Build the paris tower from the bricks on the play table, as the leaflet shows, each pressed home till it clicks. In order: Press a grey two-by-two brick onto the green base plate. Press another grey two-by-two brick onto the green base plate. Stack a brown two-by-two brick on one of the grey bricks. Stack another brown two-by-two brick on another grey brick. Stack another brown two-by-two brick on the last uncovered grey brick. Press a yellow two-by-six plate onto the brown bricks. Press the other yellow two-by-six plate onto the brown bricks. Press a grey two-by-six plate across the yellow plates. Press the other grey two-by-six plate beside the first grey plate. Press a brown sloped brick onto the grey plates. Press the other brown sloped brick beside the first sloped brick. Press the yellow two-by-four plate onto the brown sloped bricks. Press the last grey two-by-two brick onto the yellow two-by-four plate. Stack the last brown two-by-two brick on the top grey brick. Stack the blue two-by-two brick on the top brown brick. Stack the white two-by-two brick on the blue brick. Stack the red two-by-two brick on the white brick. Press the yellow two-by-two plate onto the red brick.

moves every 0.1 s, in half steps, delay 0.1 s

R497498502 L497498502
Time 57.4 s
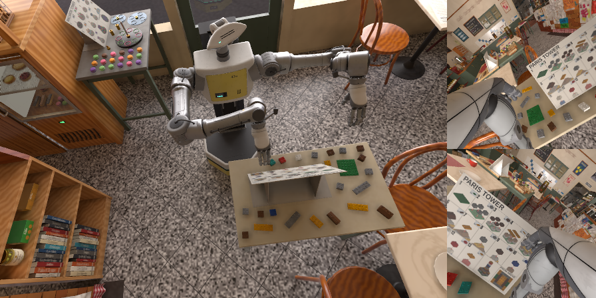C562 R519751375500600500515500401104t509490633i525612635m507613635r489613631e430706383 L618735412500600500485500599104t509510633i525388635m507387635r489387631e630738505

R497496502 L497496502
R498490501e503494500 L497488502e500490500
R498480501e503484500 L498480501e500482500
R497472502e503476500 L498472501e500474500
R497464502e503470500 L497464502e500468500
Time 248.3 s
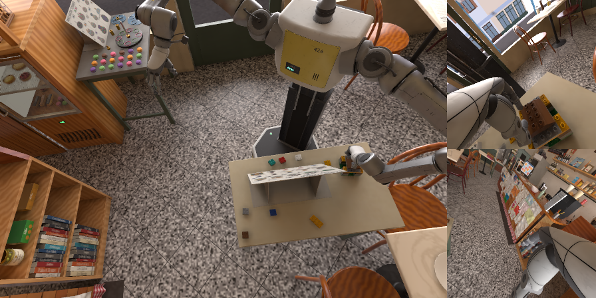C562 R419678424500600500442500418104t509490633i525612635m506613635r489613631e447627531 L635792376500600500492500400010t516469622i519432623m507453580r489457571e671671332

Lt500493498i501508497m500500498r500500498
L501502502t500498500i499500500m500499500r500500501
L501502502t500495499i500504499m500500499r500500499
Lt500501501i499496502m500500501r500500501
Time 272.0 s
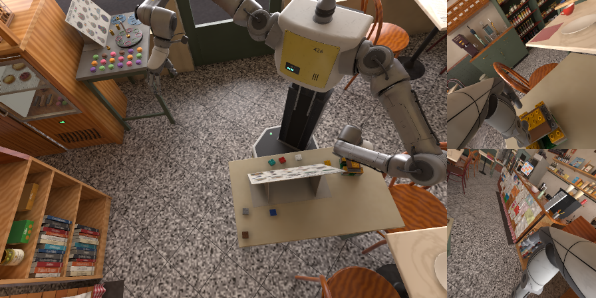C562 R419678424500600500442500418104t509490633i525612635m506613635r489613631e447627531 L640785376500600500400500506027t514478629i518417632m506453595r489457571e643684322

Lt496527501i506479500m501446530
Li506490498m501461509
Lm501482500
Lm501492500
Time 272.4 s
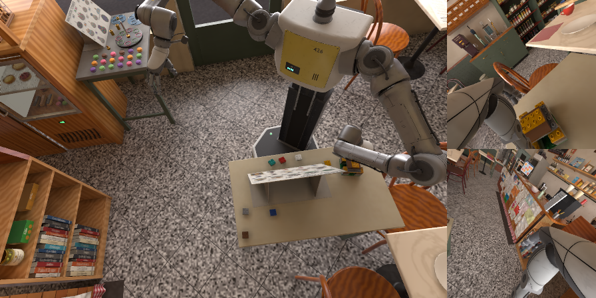C562 R419678424500600500442500418104t509490633i525612635m506613635r489613631e447627531 L640785376500600500400500506102t509509633i524388635m506393636r489457571e643684322

L501498504t501497501i501504501m501503500
L501488514t501493501i500508501m500509500
L500480530500498500500t502490501i500510501m500511500
L500482553500492500500t502489500i500510500m500511500
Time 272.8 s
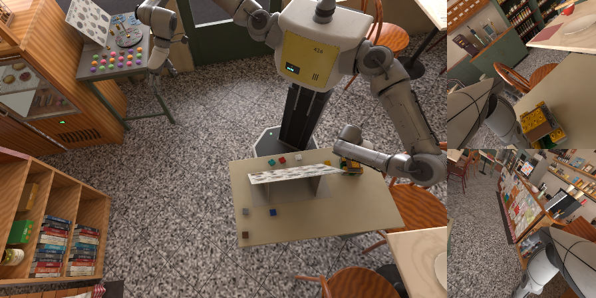C562 R419678424500600500442500418104t509490633i525612635m506613635r489613631e447627531 L640784378500600500400500506095t510505634i526394636m507395635r489457571e642686322

L499490571500484500500t502491499i500510499m500511500
L499496576500474500500t501491500i500510500m500511500
L503500560500468500500t501491500i500509500m500511500
L509500498501464502500t502490500i500510500m500511500
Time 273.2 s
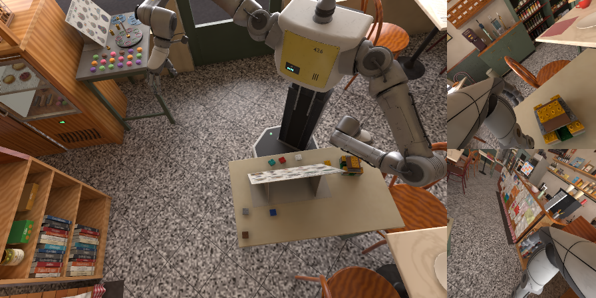C562 R419678424500600500442500418104t509490633i525612635m506613635r489613631e447627531 L640782392501600500400501491069t511493634i526406636m507408635r489457571e643696325

L514500432501462502500t502490500i500511500m500511500e568394491
L516500398501462502500t502490500i500511500m500505500
L515500394501462502500t501492500i500505500m500504500
L515500394500462503500t500497500i500504500m500502500
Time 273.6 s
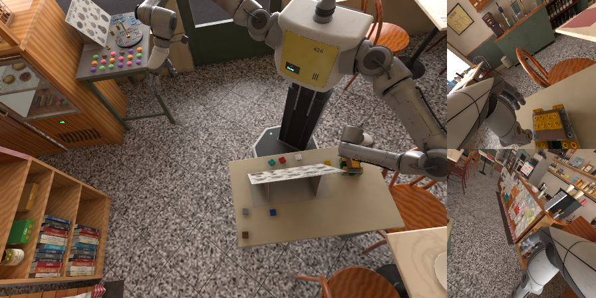C562 R419678424500600500442500418104t509490633i525612635m506613635r489613631e447627531 L642782378501600500407501464045t513481634i526419636m507419635r489457571e658674325

L515500396498464501500t500502500i500501500m500501500
L516498398498464501500t500498499i500504499m500503499r500500499
L515498396498464501500t500499500i500501500m500501500r499500500
L513500398498464501500i500501500r499500500
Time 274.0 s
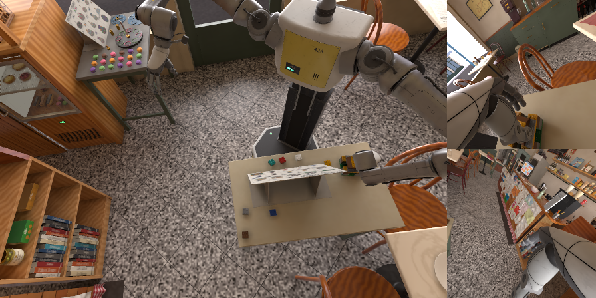C562 R419678424500600500442500418104t509490633i525612635m506613635r489613631e447627531 L645782355500600500421500439040t514479634i526423635m507422635r489457571e668662330

L511500399498464501500t500495500i500502500m500502500r500500499
L503500398498462501500t500499500i500499500m500499500r501500500
L489500403498464501500m500499500e486504491
L462500416498464501500r500500501
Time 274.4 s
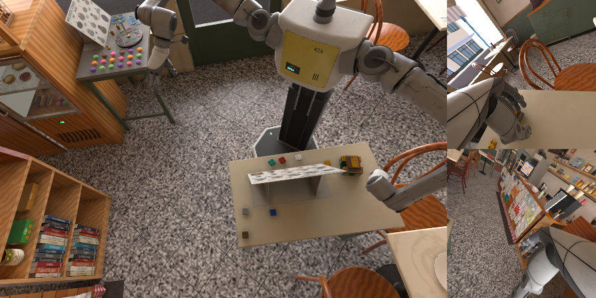C562 R419678424500600500442500418104t509490633i525612635m506613635r489613631e447627531 L646782333500600500441500419037t514476634i526423635m507422635r489457570e668662330

L434498432498464501500
L415498457500464500500
L403500478500464500500
L397500490497464500500
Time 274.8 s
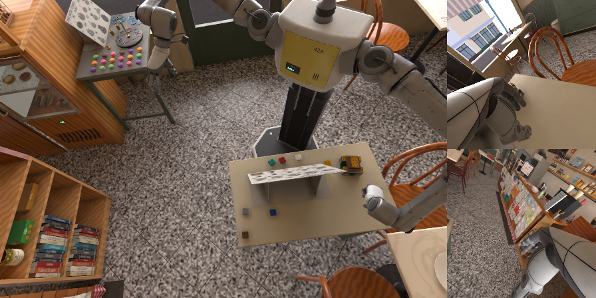C562 R419678424500600500442500418104t509490633i525612635m506613635r489613631e447627531 L630782320500600501465501406039t514477634i526422635m507421635r489457571e660667326

L398498494497462500500
L396498495498462501500
L398500497498464501500
L396500495498464501500
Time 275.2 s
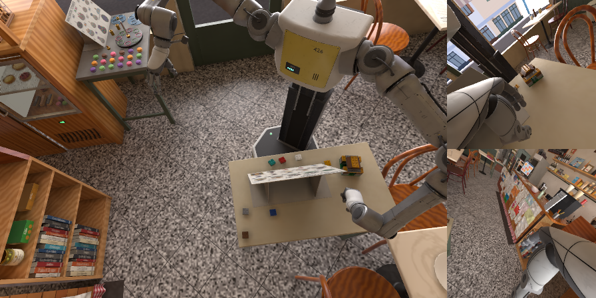C562 R419678424500600500442500418104t509490633i525612635m506613635r489613631e447627531 L608782317501600500493500400039t514477634i526422635m507421635r489457571e651672322

L396498495500462503500e455520486
L396498495500462503500
L398498497498464501500
L398500497498464501500
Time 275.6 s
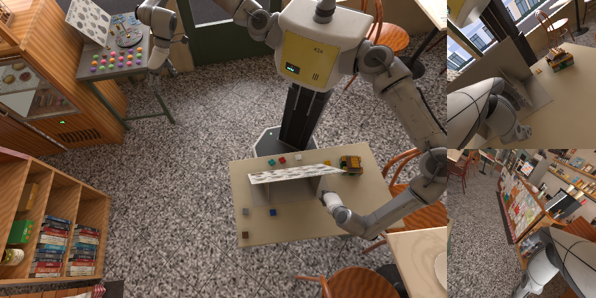C562 R419678424500600500442500418104t509490633i525612635m506613635r489613631e447627531 L585782316501600500521500402039t514477634i526422635m507421635r489457571e641677320

L398500497498464501500
L398498497498462501500
L398498497500462503500
L399498496500462503500
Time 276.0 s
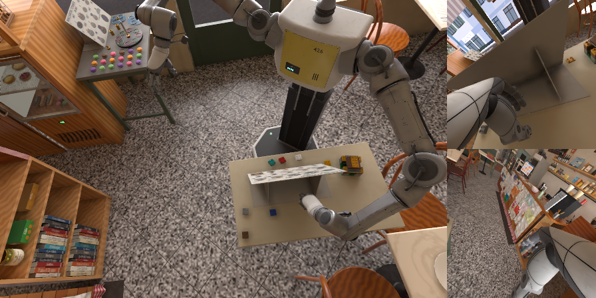C562 R419678424500600500442500418104t509490633i525612635m506613635r489613631e447627531 L563782314501600500547500412039t514477634i526422635m507421635r489457571e631681318

L399498496498464501500
L396498495498464501500
L398500497498462501500
L398500497497462502500
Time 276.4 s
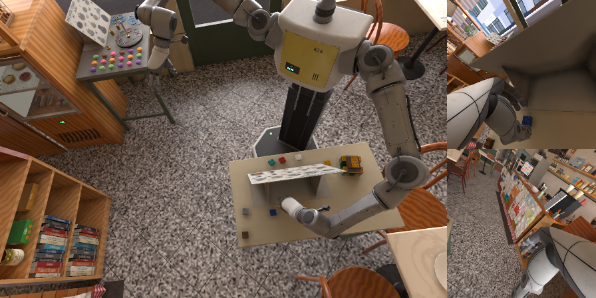C562 R419678424500600500442500418104t509490633i525612635m506613635r489613631e447627531 L540782313501600501570500428039t514477634i526422635m507421635r489457571e619685318

L398498497497462502500
L399498496498462501500
L398498494498464501500
L398498497498464501500
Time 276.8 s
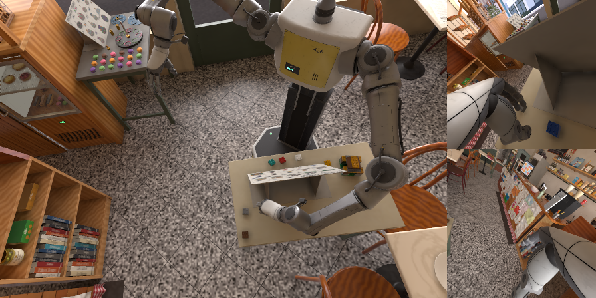C562 R419678424500600500442500418104t509490633i525612635m506613635r489613631e447627531 L517782311501600501587500451039t514477634i526422635m507421635r489457571e604687320

L400504497497462502500
L414524499497462502500
L436546505498464501500
L464558519498468501500
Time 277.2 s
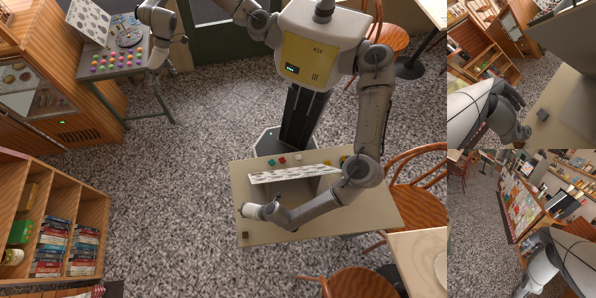C562 R419678424500600500442500418104t509490633i525612635m506613635r489613631e447627531 L497785310501600501597500477039t514477634i526422635m507421635r489457571e590691324

L487562530497474502500
L500556533497482502500
L502544529
L501528522498496501500
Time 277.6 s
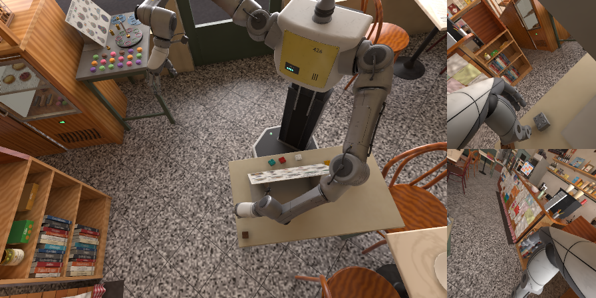C562 R419678424500600500442500418104t509490633i525612635m506613635r489613631e447627531 L494798315500600500600500494039t514477634i526422635m507421635r489457571e587698328

L500514513
L502506506
hold
L504498502
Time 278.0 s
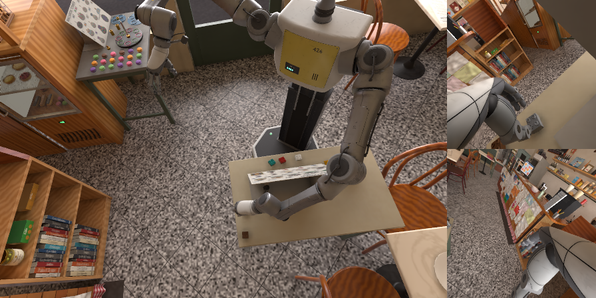C562 R419678424500600500442500418104t509490633i525612635m506613635r489613631e447627531 L493801317500600500600500495039t514477634i526422635m507421635r489457571e587700329

hold
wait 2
L503496500
hold
hold
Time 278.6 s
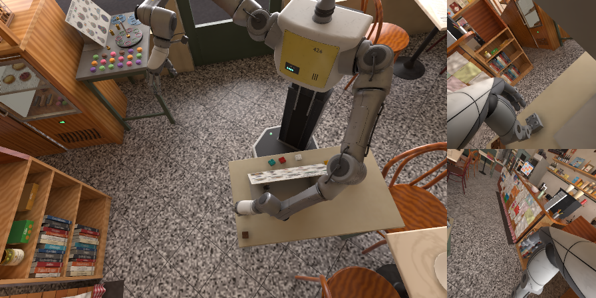C562 R419678424500600500442500418104t509490633i525612635m506613635r489613631e447627531 L493801317500600500600500495039t514477634i526422635m507421635r489457571e587700329

hold
L504508502
L507520502
L507526502500502500500
L504526502
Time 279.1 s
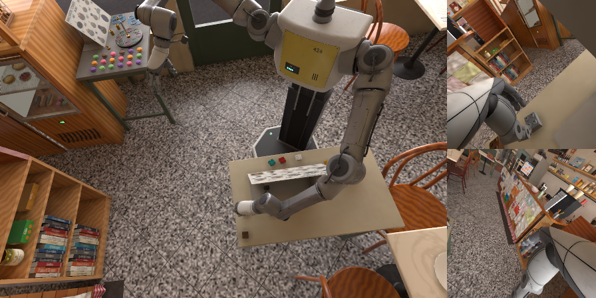C562 R419678424500600500442500418104t509490633i525612635m506613635r489613631e447627531 L494804317500600500600500495039t514477634i526422635m507421635r489457571e587704330

L502526503500500500500
L503522500t500499500i500502500m500502500
L504516502t501496500i500505500m500505500
L504510502i500505500
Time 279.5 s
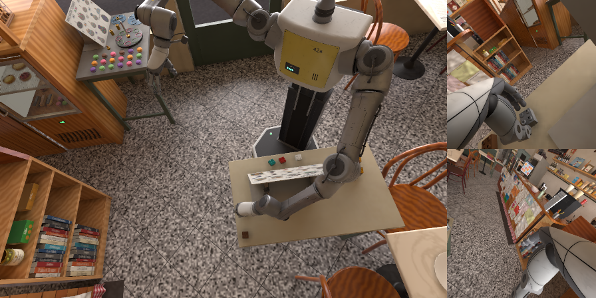C562 R419678424500600500442500418104t509490633i525612635m506613635r489613631e447627531 L494810317500600500600500494038t514477634i526422635m507422635r489457571e586709334

L503504500t501496500i500505500m500505500
Lt500497500i500505500m500505500
L501500502t500497500i500505500m500505500
Lt500495499i500503499m500502499
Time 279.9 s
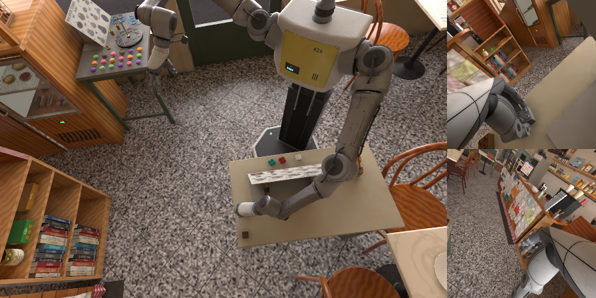C562 R419678424500600500442500418104t509490633i525612635m506613635r489613631e447627531 L494811317500600500600500494029t515473634i526428636m507428636r489457571e586710335

Lt501482495i499507497m500507497r500500497
Lt503469489i498513495m499512494
L503494500t503467488i498515495m499514494r500500497
L503478500t503468488i498516495m499515494r500500497
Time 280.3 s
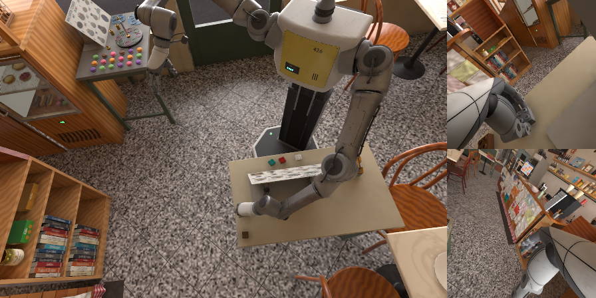C562 R419678424500600500442500418104t509490633i525612635m506613635r489613631e447627531 L494811317500600500600500494026t515471633i526429635m507429635r489457569e586710334

L503460498t503469489r500500497
L504440489500504500500t503469489r500500497
L507426480502508499500t503469489r500499497
L507412470502514499500t503469488r500499497
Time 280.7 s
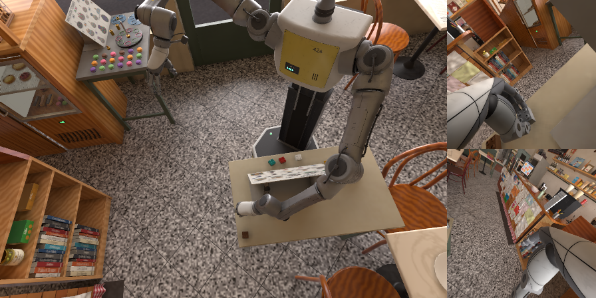C562 R419678424500600500442500418104t509490633i525612635m506613635r489613631e447627531 L494801316500600499600500492026t515471634i526429635m506429635r489457565e588699328

L512402466500518500500t503469488r500499497
L526402478500518500500t503469488r500499497
L547410492502518499500t503469489
L575438503502520499500t503469489r500499499
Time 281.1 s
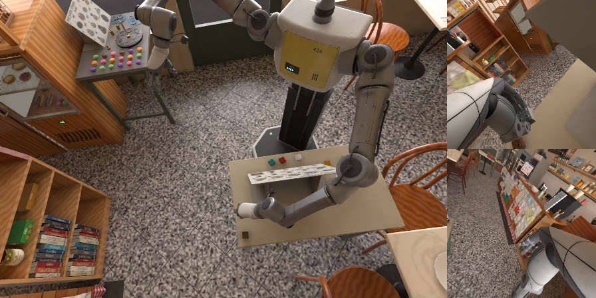C562 R419678424500600500442500418104t509490633i525612635m506613635r489613631e447627531 L498782310500600499598500480026t515470633i526429635m506429635r489455561e594683320

L600466507503520500500t503469489r500498499
L614486509503520500500t503469489
L614496509502520499500t503469489
L614500509502520499500t503469489
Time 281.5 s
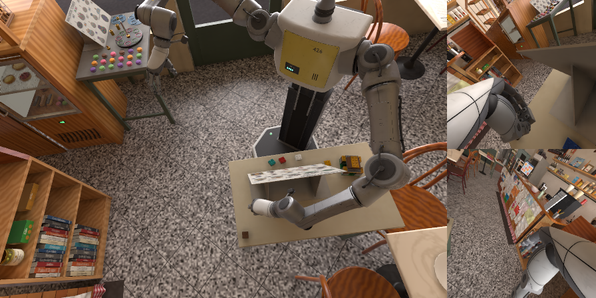C562 R419678424500600500442500418104t509490633i525612635m506613635r489613631e447627531 L519775312499600499594500466026t515471633i526429635m506429635r489453560e615678317

L614500509503518498500t502469488
L614500509502518499500t502469488
L614500509502520499500t502469488
L614500509503520500500t502469489
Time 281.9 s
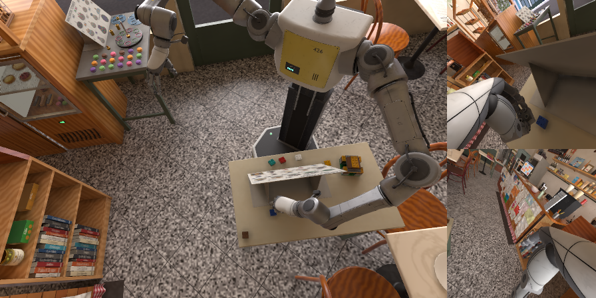C562 R419678424500600500442500418104t509490633i525612635m506613635r489613631e447627531 L543775313500600499589500454026t515471633i526429635m506429635r489453560e634676318

L614502509502520499500t502469489
L613502507502520499500t502469489
L614500509502518499500t502469488
L613500510502518499500t502469488
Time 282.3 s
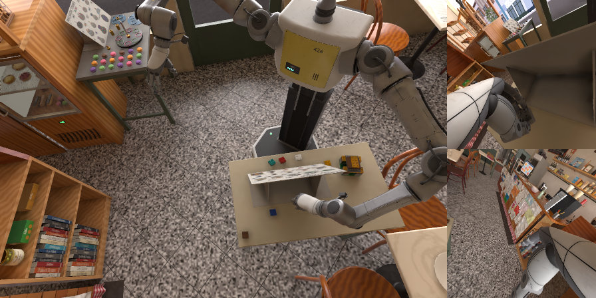C562 R419678424500600500442500418104t509490633i525612635m506613635r489613631e447627531 L567775315500600499581500441026t515471633i526429635m506429635r489453560e651673323

L613500510502520499500t502469488
L613500510502520499500t502469489
L614500509502520499500t502469489
L613500507502518499500t502469489
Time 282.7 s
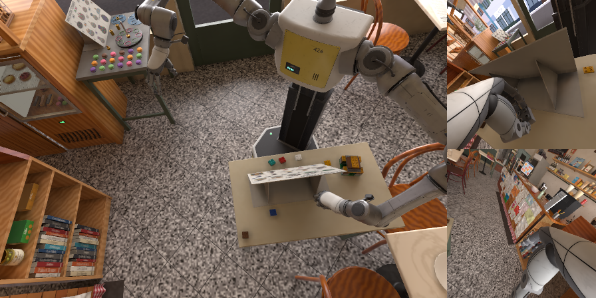C562 R419678424500600500442500418104t509490633i525612635m506613635r489613631e447627531 L590775317499600499572500430026t515471633i526429635m506429635r489453560e665669329

L612500509502518499500t502469488
L612500509500520497500t502469488
L613500510500520497500t502469488
L613500510502518499500t502469488e531478522
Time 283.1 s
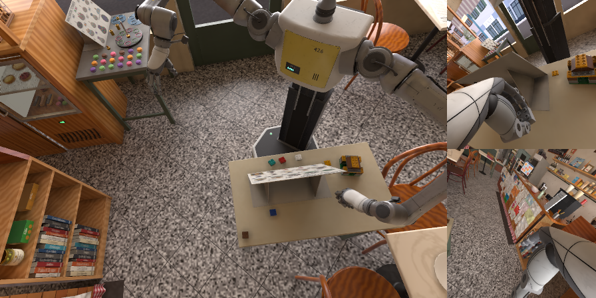C562 R419678424500600500442500418104t509490633i525612635m506613635r489613631e447627531 L614775318500600499561500421026t515471633i526429635m506429635r489453560e675665335

L611500511500518500500t502469489
L606500525499518498500t502469489
L598500544500520497500t502469489
L573498570502520499500t502469488
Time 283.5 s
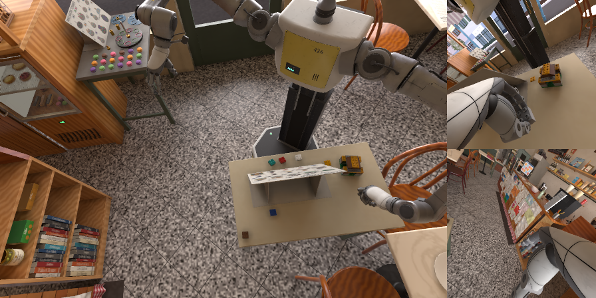C562 R419678424500600500442500418104t509490633i525612635m506613635r489613631e447627531 L638775322500600499550500413026t515471633i526429635m506429635r489453560e682659341

L547498592502518499500t502469488
L519498606500518500500t502469488
L499498611500520500500t502469488
L489498611502518499500t502469488
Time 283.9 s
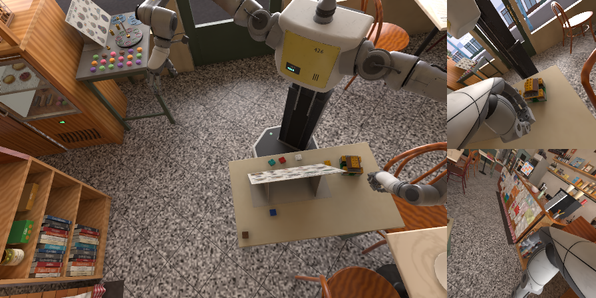C562 R419678424500600500442500418104t509490633i525612635m506613635r489613631e447628531 L646775342500600499537499407026t515471633i526429635m506429635r489453560e688653347

L487498610502518499500t502469488
L487498610502518499500t501469489
L487498612503518500500t501469489
L487498612503518500500t501469488
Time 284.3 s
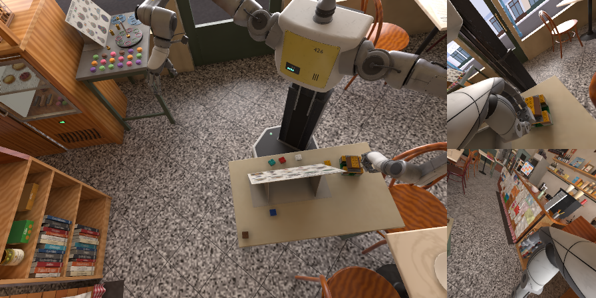C562 R419678424500600500442500418104t509490633i525612635m506613635r489613631e447628531 L644775366501600499523499403026t515471633i526429635m506429635r489453560e689653348

L486498611501518502500t501469488e488522487
L486500611501520502500t501469488
L487498595502520499500t501469488
L492498529502518499500t501469488
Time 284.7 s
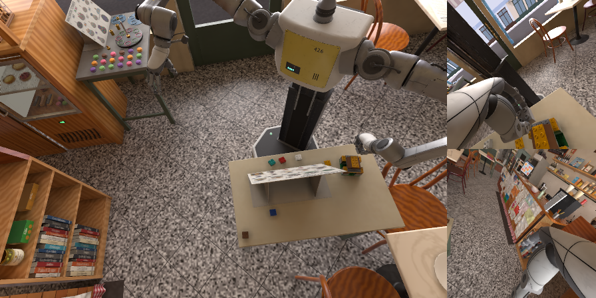C562 R419678424500600500442500418104t509490633i525612635m506613635r489613631e446627531 L641775389500600499509499400026t515471633i526429635m506429635r489453560e686659345

L497500460502518499500t501469488
L502510426502518499500t501469488
L503518425502514499500t501469488
L503526448500508500500t501469488
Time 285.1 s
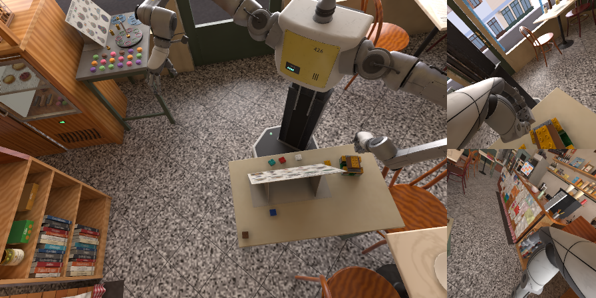C562 R419678424500600500442500418104t509490633i525612635m506613635r489613631e446627531 L640776381500600500496500400026t515470633i526429635m506429635r489453560e684659343

L502530473500504500500t501469488
L502526489t501469488
L500516497t501469488
L501508502t501469488
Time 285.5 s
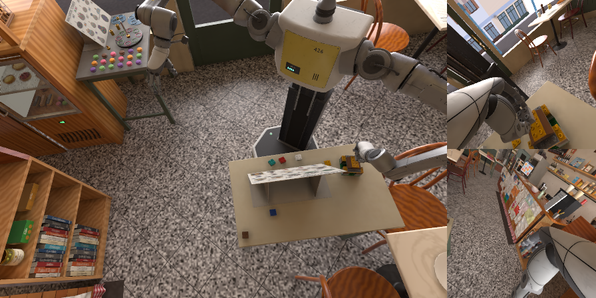C562 R419678424500600500442500418104t509490633i525612635m506613635r489613631e447627531 L640782375500600501493501400026t515470633i526429635m506429635r489453560e682664341

Lt501469488
Lt501469488
Lt501469488
Lt501469488
Lt501469488
Lt501469488
L500500503t501469488
Lt501469488
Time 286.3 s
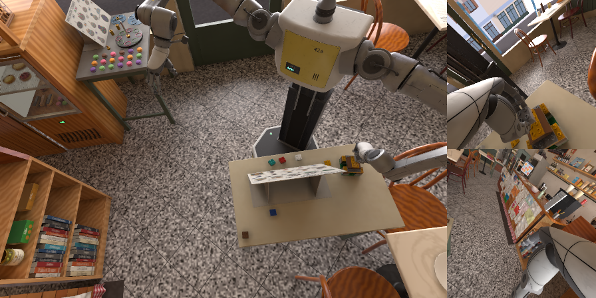C562 R419678424500600500442500418104t509490633i525612635m506613635r489613631e447627531 L640783376500600500493500400026t515470633i526429635m506429635r489453560e682664341

Lt501469488
Lt501469488
Lt501469488
L500504500t500469488m500515494
L500516500498502501500t500469488
L500522500t500469488
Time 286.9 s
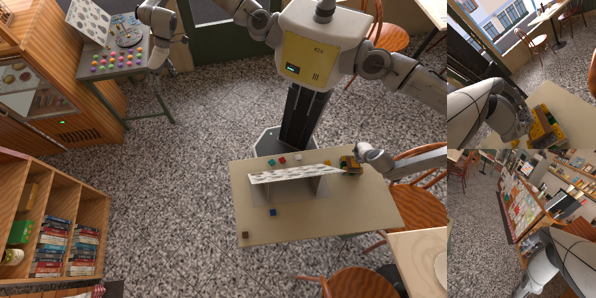C562 R419678424500600500442500418104t509490633i525612635m506613635r489613631e447627531 L640784376500600500493500400026t515470633i526429635m507429635r489453560e681665340

L500522500500502500500t500469488
L500518500t500469488
L501512502t500469488
L501506502t500469488
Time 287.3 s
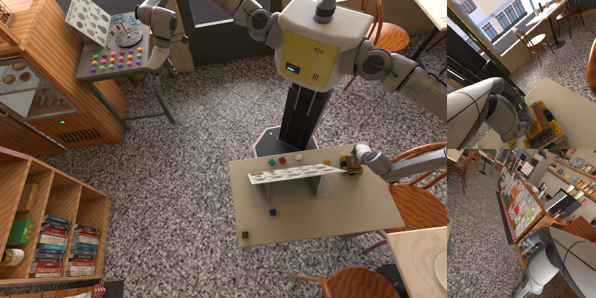C562 R419678424500600500442500418104t509490633i525612635m506613635r489613631e447627531 L640788375500600500491500400026t515470633i526429635m508429635r489453560e680669339

L501504502t500469488
Lt501469488
L501500504t501469488
Lt501469488
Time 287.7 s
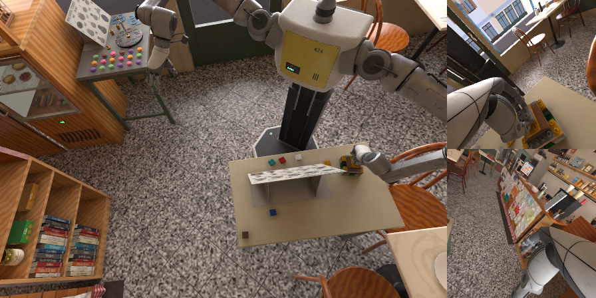C562 R419678424500600500442500418104t509490633i525612635m506613635r489613631e447627531 L640789375500600500492500400026t515470633i526429635m508429635r489453560e680669339

L498498501t501469488
L499498498t501469488
L500500497t501469488
L504500499t501469488
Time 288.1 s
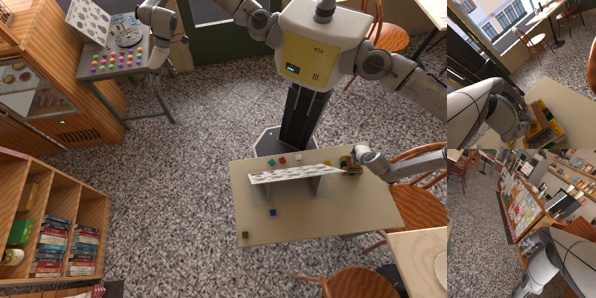C562 R419678424500600500442500418104t509490633i525612635m506613635r489613631e447627531 L640789375500600500491500400026t515470633i526429635m508429635r489453560e680669339

L507500502t501469488
L505500504t501469488
L500500503t501469488
L497502502t501469488
